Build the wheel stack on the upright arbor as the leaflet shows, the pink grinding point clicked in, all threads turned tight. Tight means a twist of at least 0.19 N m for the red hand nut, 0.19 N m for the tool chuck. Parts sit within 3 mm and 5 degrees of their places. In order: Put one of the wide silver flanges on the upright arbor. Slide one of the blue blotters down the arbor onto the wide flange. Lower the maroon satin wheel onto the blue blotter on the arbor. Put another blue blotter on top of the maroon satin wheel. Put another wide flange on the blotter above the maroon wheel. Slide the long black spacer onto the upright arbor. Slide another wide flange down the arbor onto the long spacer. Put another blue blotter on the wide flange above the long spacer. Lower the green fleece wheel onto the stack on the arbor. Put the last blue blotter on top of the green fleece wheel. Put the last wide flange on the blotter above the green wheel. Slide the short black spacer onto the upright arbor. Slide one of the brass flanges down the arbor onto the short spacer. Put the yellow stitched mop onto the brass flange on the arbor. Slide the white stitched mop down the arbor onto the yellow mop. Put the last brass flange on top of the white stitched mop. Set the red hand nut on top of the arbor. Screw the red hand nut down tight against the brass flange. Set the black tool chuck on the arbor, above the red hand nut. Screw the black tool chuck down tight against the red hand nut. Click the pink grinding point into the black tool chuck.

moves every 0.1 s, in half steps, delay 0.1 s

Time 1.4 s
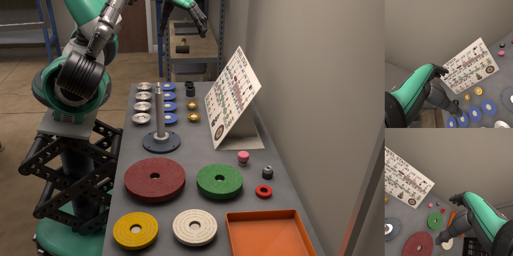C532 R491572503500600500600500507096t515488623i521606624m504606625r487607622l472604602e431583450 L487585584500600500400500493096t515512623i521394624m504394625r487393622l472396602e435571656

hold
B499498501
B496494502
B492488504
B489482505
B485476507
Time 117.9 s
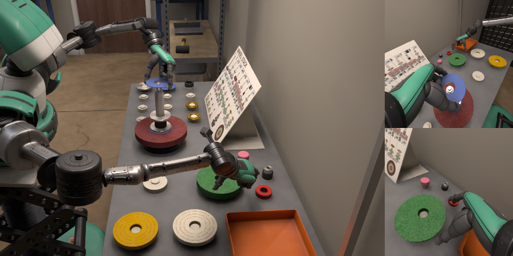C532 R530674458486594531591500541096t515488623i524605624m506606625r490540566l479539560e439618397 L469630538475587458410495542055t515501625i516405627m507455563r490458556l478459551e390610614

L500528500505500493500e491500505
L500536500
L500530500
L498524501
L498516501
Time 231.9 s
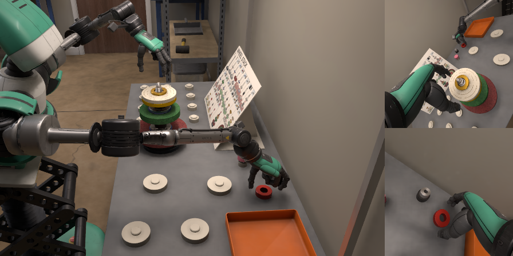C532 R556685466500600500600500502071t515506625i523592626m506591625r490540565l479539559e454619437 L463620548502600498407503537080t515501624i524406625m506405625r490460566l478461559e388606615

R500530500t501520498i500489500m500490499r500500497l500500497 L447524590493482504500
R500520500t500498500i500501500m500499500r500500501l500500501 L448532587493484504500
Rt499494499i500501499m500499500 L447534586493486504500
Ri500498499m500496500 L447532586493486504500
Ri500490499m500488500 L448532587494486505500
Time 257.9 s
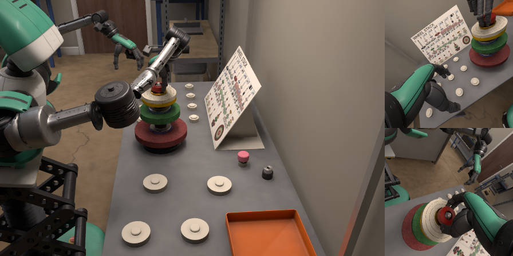C532 R468632539501600499448501585045t515517624i524577625m506577625r490540560l479539554e452602447 L432639599499598483400500505080t515501624i524406625m506405625r490460566l478461559e328619617

R500496500503612501500 Le500502500
R500496500502610499500t502522495
R500496500502610499500e455410496
R500496500499608498500r499501499l500501499
R500496500499610498500
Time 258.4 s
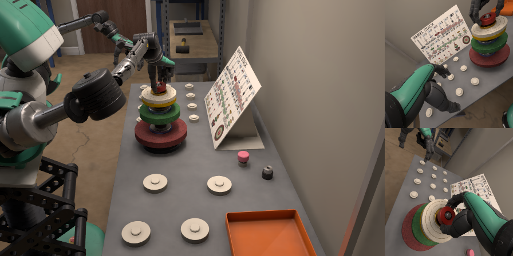C532 R468632539499600500543500590045t514516624i524576625m506576625r490541557l479540552e444584433 L432639599499598483400500505080t515501624i524406625m506405625r490460566l478461559e328619617

R500496500500612500500
R500496500500614500500t503522496r500502499l500501500
R500496500499614498500e475482596
R500494500499614498500
R498494501500612500500t502520496i499491499m500490497e492524603
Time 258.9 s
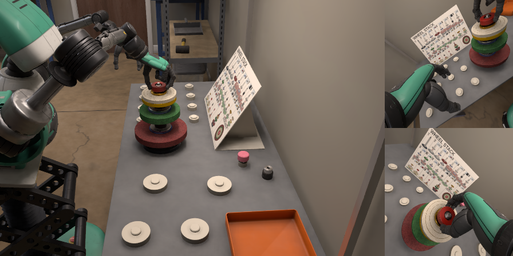C532 R469632539500600501600500502045t515516624i524576625m506576625r490543556l478542551e433570456 L432639599499598483400500505080t515501624i524406625m506405625r490460566l478461559e328619617

R498496501498588501500t501510499i499496500m500496499e507540580
R498498501498552501500t501500500i500501500m500501500e517542545
R499498498498492501500t501499500i500501500m500501500e527528491
R499500498498432501500t501499500i500502500m500502500e539522435
R499500498501396502500t500498500i500502500m500502500
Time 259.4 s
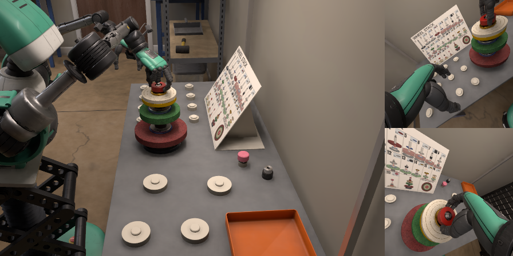C532 R469632539500600500590500457048t515514625i524577625m506578626r490543556l478542551e436577465 L432639599499598482400500505080t515501624i524406625m506405625r490460566l478461559e328619617

R499502498501384502500t500497500i500504500m500503500
R500500500501382502500t500494500i500506500m500506500r500499502l501498503e533534398
R500500500500382500500t500496500r500497504l500499503
R500500500502384499500r500499505l501498505
R499502498501386502500r500499503l500499503e525566444
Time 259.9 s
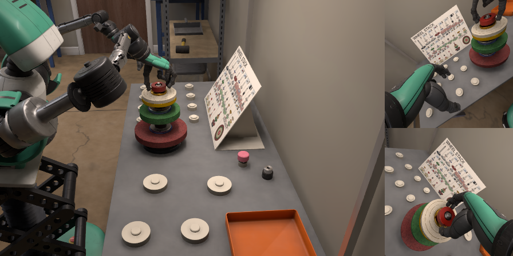C532 R468632539500600499585500553060t515509625i524584625m506584626r490542558l478541553e445585440 L432639599499598482400500505080t515501624i524406625m506405625r490460566l478461559e328619617

R501500497501388502500r500500502
R500500500501390502500t500501500r500500502l500500502
R501500502502388504500r500500502
R498500501502384504500r500500502e517556554
R500500500502382504500r500500502l501500502
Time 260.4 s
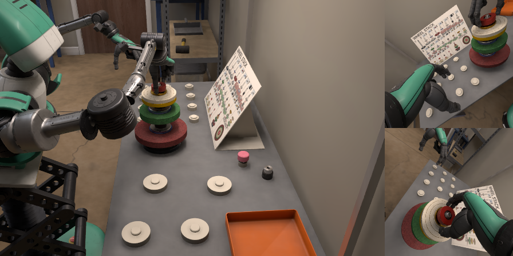C532 R469632539500600499491501600060t515509625i524584625m506585626r490541563l478540558e452605439 L432639599499598483400500505080t515501624i524406625m506405625r490460566l478461559e328619617

R498500501501384502500r500500502e497514600
R498502501501388502500t500505500i500495500m500494500r500499502
R496498502501392502500t500511500i500489500m500489500r500499502e470486626
R496500502499408503500t500511500i500488500m500488500e457474619
R498498501500446500500t500501500i499500500m500500499
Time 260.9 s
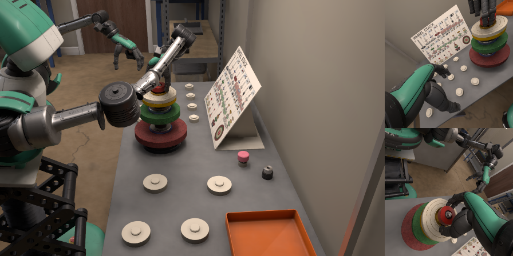C532 R469632539500600501416500554051t515514625i524580626m506580626r490540566l479539559e450606461 L432639599499598483400500505080t515501624i524406625m506405625r490460566l478461559e328619617

Rt500508498i499499499m500499498r500500498l500500498
Rt499517497i499495499m500495498r500500497
Rt500519496i499492499m500492498r500500497l501500497
R498498501498512501500t500521496i499487498m500488498r500500497
R498498501497552499500m500487497r500500497l501501498e523498427
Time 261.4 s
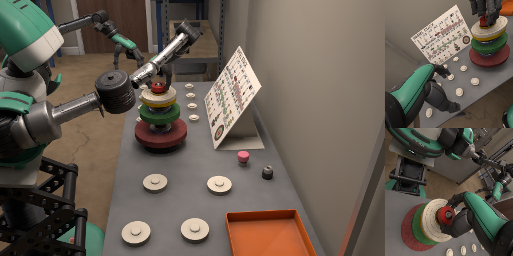C532 R469632539500600501405500533046t516518624i524578625m506578625r490540564l479540557e446604470 L432639599499598483400500505080t515501624i524406625m506405625r490460566l478461559e329619617

R499498498499588498500r500500497l500500498
R499498498500608500500m499489498r500500497l500500498e524486366
R500498500501614502500
R500498500502614499500t502522496r500501497l500501498
R500498500502614499500e481444415 Le500502500
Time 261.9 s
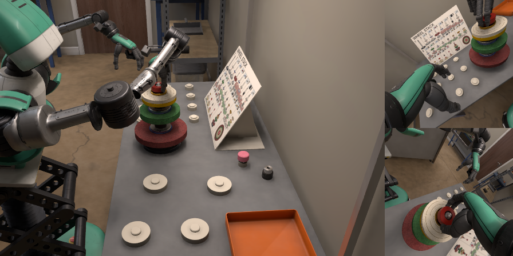C532 R468632539500600499461501592045t515517624i524577625m506577625r490540559l479540554e451600440 L432639599499598483400500505080t515501624i524406625m506405625r490460566l478461559e328619617

R500498500502612499500
R500498500502610499500i499490498r499501499l500501498
R500498500502608499500e452406502
R500498500500608500500
R500498500500610500500r500501499
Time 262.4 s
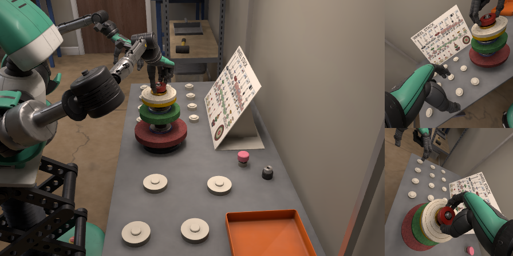C532 R468632539500600500547500588045t515517624i524576625m506576625r490541557l478542551e444583434 L432639599499598483400500505080t515501624i524406625m506405625r490460566l478461559e328619617

R501496502500612500500
R500496500500614500500e472470586
R500496500500614500500
R500496500500614500500
R500496500500610500500t502518497i499492499m500492498r500501500e490524599
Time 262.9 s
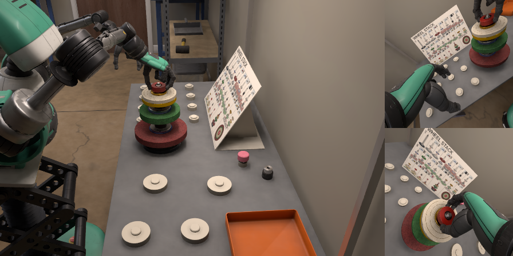C532 R468632539499600500600501509045t515516625i524576625m506576625r490542556l478542551e434570452 L432639599499598483400500505080t515501624i524406625m506405625r490460566l478461559e328619617

R498498501500582500500t501507499i500497500m500497499e510542571
R500500500498542501500t500499500i500501500m500501500r500499500e520542535
R499500498498478501500i500501500m500501500r500499500e536534477
R499500498499422503500t501499500i500502500m500502500
R499500498501392502500t500499500i500503500m500502500
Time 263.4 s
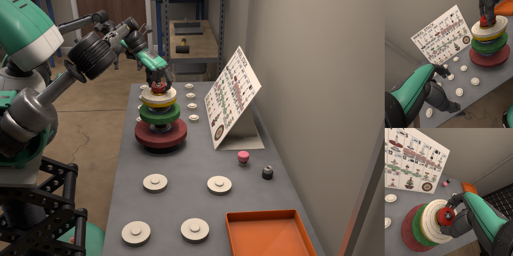C532 R469632539501600500592499460049t514514625i524578625m506578625r490542556l478542551e436577464 L432639599499598482400500505080t515501624i524406625m506405625r490460566l478461559e328619617

R499500498501384502500t500495500i500505500m500505500r500500501l500500501e533520393
R499502498501382502500t500494500i500505500m500505500r500500503l500499504
R500500500501382502500t500496500r500499503l500499503
R500500500503386501500r500499507l501498505e528560427
R500500500503388501500l500499503
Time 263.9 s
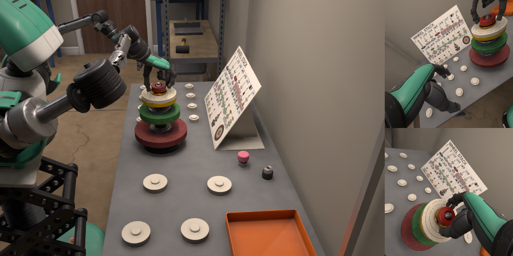C532 R468632539500600499583501556060t515509625i524583625m506583625r490541559l478541554e446586440 L432639599499598482400500505080t515501624i524406625m506405625r490460566l478461559e328619617

R499500498503388501500t500501500m501501500l500500503
R500500500501388502500r500500502l500500502
R500500500501388502500r500500502e521564532
R501502502502384504500
R500500500502384504500l501500501e507532584
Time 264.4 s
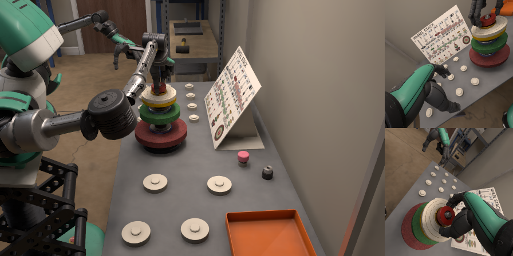C532 R468632539501600499497501600060t515509625i524584625m507584625r490541565l478540558e452603436 L432639599499598483400500505080t515501624i524406625m506405625r490460566l478461559e328619617

R498500501502384504500i500498500m500499500
R496498502501386502500t500506500i500493500m500493500e482496617
R496502502501390502500t500511500i500488500m500488500
R498498501500416500500t500511500i500493500m500489500e464476613
R498498501498456501500t500499500i499499500m500499500
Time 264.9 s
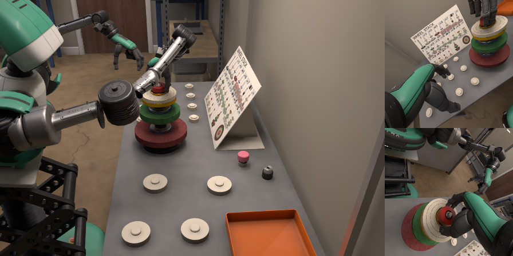C532 R469633539500600501413500550050t515514625i524579625m507579626r490541566l479540559e450606463 L432639599499598483400500505080t515501624i524406625m506405625r490460566l478461559e328619617

Rt500507498i499497499m500498498r500500498l500500499
Rt500516497i499492499m499494497r500500497l500500497
Rt501521496i499490498m499491497
Rt501518497m500491498r500500497l501500498
R497498499500508500500t501521496i499487498m500488497r500500497l501501498
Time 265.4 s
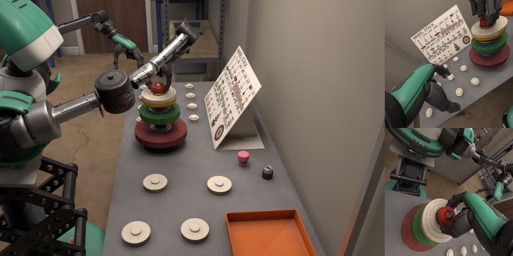C532 R469633539500600500405500532045t515517624i524577625m506577625r490541563l479540556e446604471 L432639599499598483400500505080t515501624i524406625m506405625r490460566l478461559e328619617

R499498498500542500500l500501498e523494436
R500498500500578500500m500489498r500500497l500500498
R501498497500602500500l500500498e527488374
R501498497500612500500r500501497l500501498
R502498499502614499500e498466386
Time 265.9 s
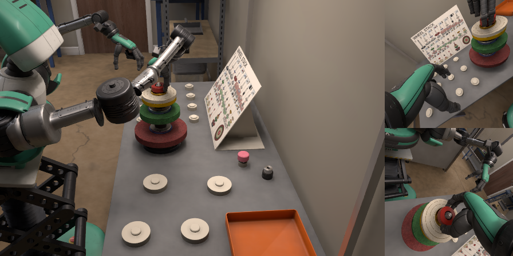C532 R468633539500600499430501572045t514517624i524576625m507577625r490540560l479540554e451603453 L432639599499598482400500505080t515501624i524406625m506405625r490460566l478461559e328619617

R500498500502614499500
R500498500502612499500r499501498l500501498e472430436
R500498500502610499500
R500496500502608499500
R500496500500604500500e448406522
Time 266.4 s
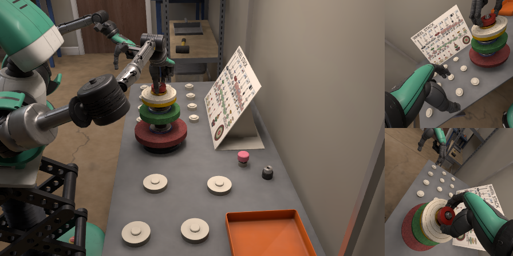C532 R468633539500600500523500597045t514516624i525576625m507576625r490542556l478542551e447588433 L432639599499598483400500505080t515501624i524406625m506405625r490460566l478461559e328619617

R500496500500606500500
R500496500500610500500
R500496500499612498500e470466581
R500496500499614498500
R500496500500614500500e488506599
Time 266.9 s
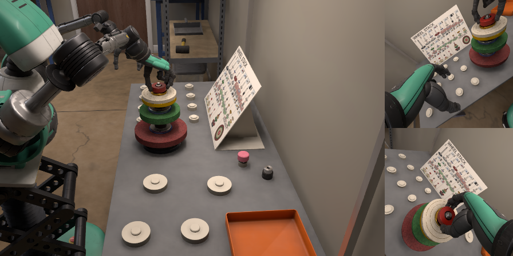C532 R468633539500600500593500537045t514516624i525576625m507576625r490542556l478542551e435570445 L432639599499598483400500505080t515501624i524406625m506405625r490460566l478461559e328619617

R498496501498614501500e500530601
R498496501498594501500t502511499i499495500m500495499e513548583
R498498501498560501500t501500500i500501500m501500500e516546553
R499500498500506500500t501499500m500501500e523532502
R499500498501442502500t501499500i500502500m500502500e536522448
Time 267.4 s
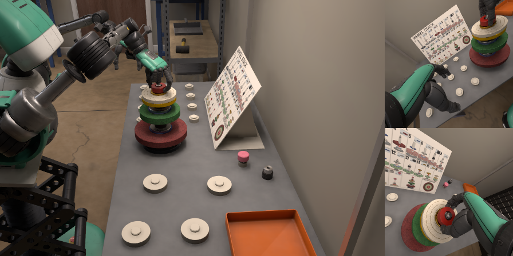C532 R469633539500600500589500454047t513515625i524576626m507577626r490542556l478542551e435577466 L432639599499598483400500505080t515501624i524406625m506405625r490460566l478461559e328619617

R499500498499400503500t500499500i500502500m500502500
R499500498500386500500t499498500i500503500m500502500
R499500498500384500500t500494500i500506500m500506500r500500503l500498503
R500500500501382502500t500495500r500499504l500499503e529546404
R500500500501384502500t501497500r501497505l501498506
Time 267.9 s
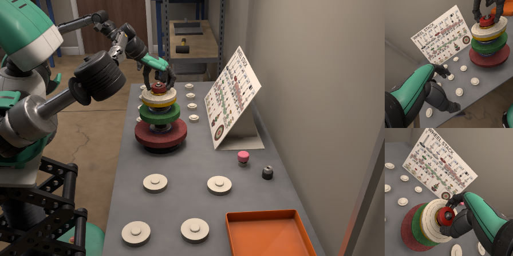C532 R468633539500600499592500540057t514510625i524582626m507582626r490542558l478541552e446586441 L432639599499598482400500505080t515501624i524406625m506405625r490460566l478461559e328619617

R500500500501386502500t501500500i499501500r500499505l501499503
R499500498501388502500r500500504l500500502e523566466
R500502500503388501500r500501503l500500502
R500500500503388501500r500500502
R500500500502386504500r500500502
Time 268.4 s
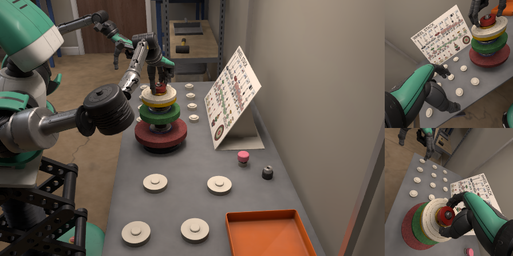C532 R468633539501600499525501597060t515509625i524584625m507585626r490540564l478540556e451599434 L432639599499598483400500505080t515501624i524406625m506405625r490460566l478461559e328619617

R500500500502384504500l500500501e511542573
R499500503502382504500l500500501e499516599
R499500503501384502500t500504500i500496500m500495500l501499502
R496498502501388502500t500509500i500490500m500489500e473488626
R496502500499400503500t500511500i500488500m500488500e458474625
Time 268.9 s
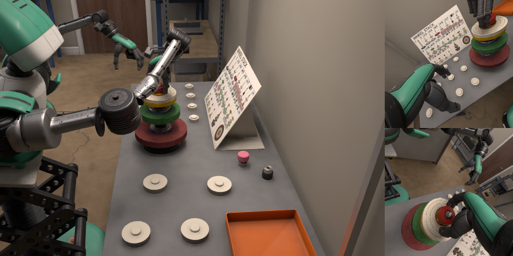C532 R469633539501600500423500564056t515511625i523582626m507582626r490540566l479539559e450607460 L432639599499598483400500505080t515501624i524406625m506405625r490460566l478461559e328619617

R498498501500438500500t500506500i500499500m500499500
Rt500504499i500499499m500498498l500500499
Rt500513498i499495499m499495498r500500497l500500498
R499498498498500501500t500519496i499489498m499489497l501500497
R497498499r500500497
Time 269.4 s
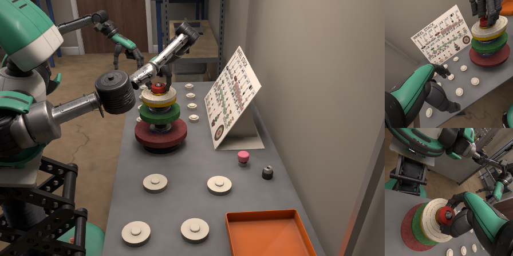C532 R469633539500600501405500532047t515517624i524578625m506578625r490540565l479539559e446604470 L432639599499598483400500505080t515501624i524406625m506405625r490460566l478461559e328619617

Rt501520496i499486498m500486497r500500497l501500497
Rt501521496i499487498m500487497r500500497
Rr500500497l500500498
Ri499489498r500500497l500500498
R500498500500526500500t502528493i499485498m500485496l500500498e514496461
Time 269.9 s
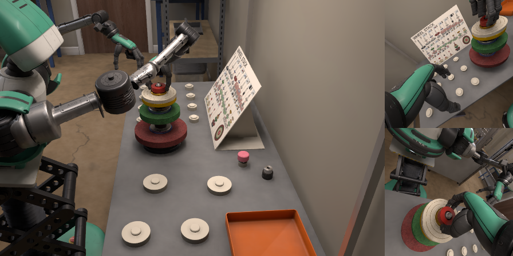C532 R468633539500600500405500532045t515516624i524576625m506576625r490540560l479539555e446604471 L432639599499598483400500505080t515501624i524406625m506405625r490460566l478461559e328619617

R502498499500566500500t502530492i499485497r500501497l500501498
R501498497500596500500i498485497e533496375
R501498497500608500500l500501499
R499498498502612499500e506474385
R500498500502614499500i498484497m500484495r499501499l500501499
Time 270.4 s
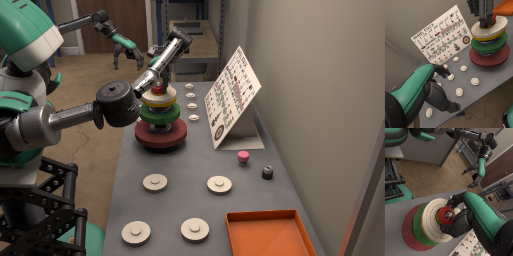C532 R468633539500600499439501580044t515517624i524576625m506576626r490541557l479540552e452603449 L432639599499598482400500505080t515501624i524406625m506405625r490460566l478461559e328619617

R500498500502614499500e476436422
R500498500502612499500
R500498500502608499500r500502499l500501499
R500496500500608500500e454408510
R500496500500610500500
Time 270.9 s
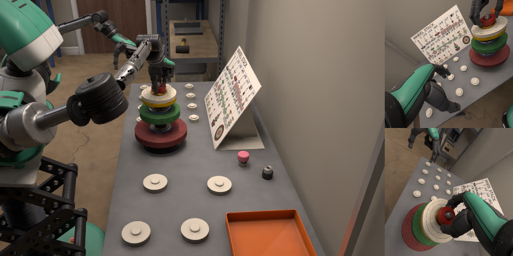C532 R468633539499600500543500590044t514517624i524576625m506576625r490543556l478542551e444582434 L432639599499598482400500505080t515501624i524406625m506405625r490460566l478461559e328619617

R500496500499612498500
R500496500499612498500
R500496500499614498500
R500496500499614498500e475490600
R500496500497614499500e486514604
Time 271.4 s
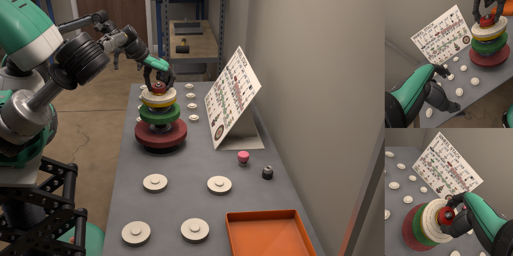C532 R468633539499600501599501513044t514517624i524576625m507576625r490543555l478542550e434570453 L432639599499598483400500505080t515501624i524406625m506405625r490460566l478461559e328619617

R498496501497602499500t503520496i499490498m500490497e505540592
R497498499497572499500t503505500i499498500m499497500e513544561
R498498496498540501500t505499500i499501500m499500500e513534534
Rt506498500i499502500m499500500
R498500501500492500500t504499500i500502500m500502500e512512492
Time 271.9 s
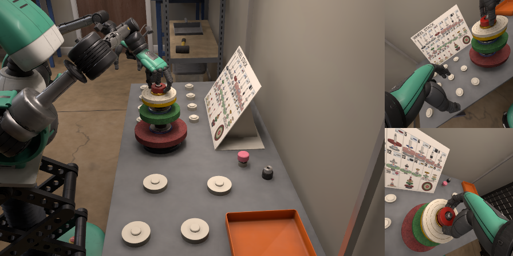C532 R469633539500600500587500451047t510515624i524576626m507577626r490543555l478542550e435577467 L432639599499598483400500505080t515501624i524406625m506405625r490460566l478461559e328619617

R500502500500452500500t501498500i500503500m500502500e528514454
R502502499500416500500t501494500i500507500m500507500r500499502l500499501
R501498497500400500500i500507500m500508499r500496504l501498505
R499498498500410500500t501506500i500495500m500495499r500497510l501497509
R498498501500446500500t500512500i500489500m500488500
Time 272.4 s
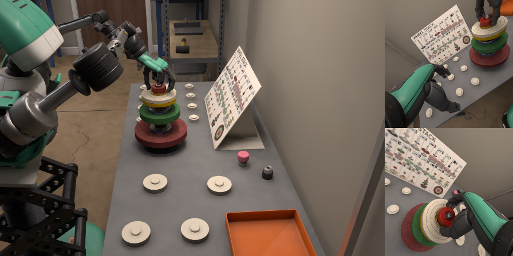C532 R469633539500600500600500497060t515510624i524584626m506584626r490542557l478541552e442581454 L432639599499598482400500505080t515501624i524406625m506405625r490460566l478461559e328619617

R497500504t500512500i500488500m500488500
Rt500505500i499500500m500501500
R499500503t502516497i499496499m500497498r500501498l500501498
Rt503528494i498491498m500491497r500500497l501500497
Rt504530492i499487497m500488496r500500497l501501497
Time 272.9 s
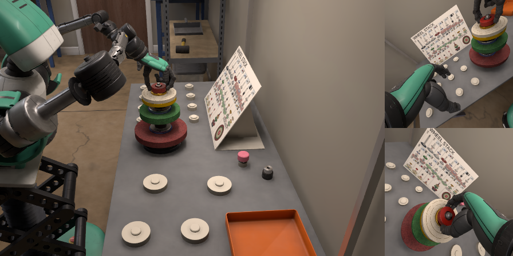C532 R468633539500600499598500521047t514516624i524577626m506578625r490540565l479539559e444582448 L432639599499598483400500505080t515501624i524406625m506405625r490460566l478461559e328619617

R501500502502504499500t504531492i499484497m499484496r500500497l501501497
R503500501502520499500r500500497e492490515
R503498501500534500500r500500497l500500498
R501498502500542500500t506531492r500501497l500500498
R503500501500542500500
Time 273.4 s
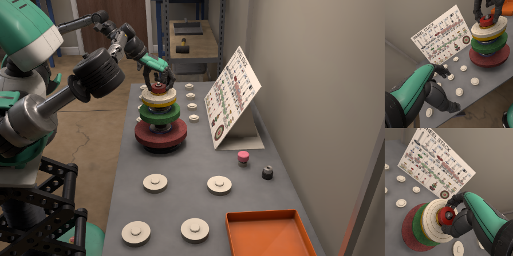C532 R468633540500600500600500505044t509517624i525575625m506577625r490540560l479540554e442581453 L432639599499598483400500505080t515501624i524406625m506405625r490460566l478461559e328619617

R502500499500542500500t512531492r500501497l500501498
R501498497500544500500t515532491i496487497l500501498e486494539
R501498497500544500500
R501498502500544500500t519531492r500501499l500501499
R500498504500544500500e498520544
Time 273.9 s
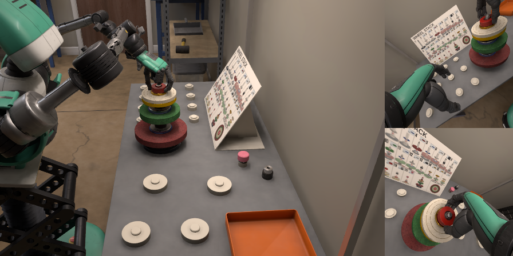C532 R468633539500600500596500473042t505518623i525576625m506575625r490541557l478541552e440580460 L432639599499598483400500505080t515501624i524406625m506405625r490460566l478461559e328619617

R501498506500538500500t521530492i497485497m500488496r499502499
R504500507498524501500t521528493i497485497m500490497
Rt522527493i497486497
hold
Rt522526494
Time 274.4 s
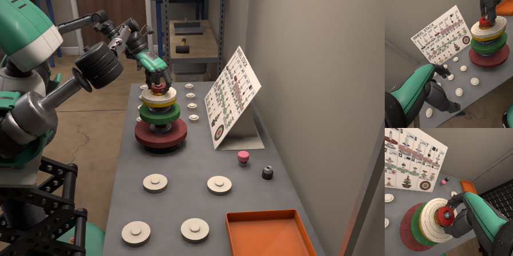C532 R468633539500600499587500450042t506519623i524576625m506574625r490543556l478542551e439583467 L431639599499598483400500505080t515501624i524406625m506405625r490460566l478461559e328619617

Rt513517497i498491498m500494498
Rt504504500i500498500m500499500
Rt500499500i500501500m500501500
Rt501499500i500501500m500501500
Rt501499500i500502500m500501500
R499500503t502499500i500503500m500502500
Rt504493500i500507500m500506500r500499502l500499501
